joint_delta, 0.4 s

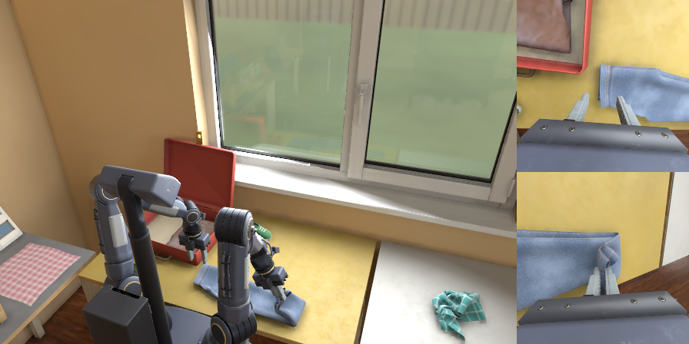R joints -65 23 -58 132 -35 47 34, 310 -258 75, 1 -42 -91, 1 -91 42, 8. L joints -19 19 5 118 -22 52 40, 356 103 96, 0 -5 -100, 1 -100 5, 50. Torso joints 419. Base. Camera -674 -630 1245, 78 35 -52, 39 -92 -3

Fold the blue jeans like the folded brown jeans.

R521636550507522433563496 L500500500500500500500500 B500500500
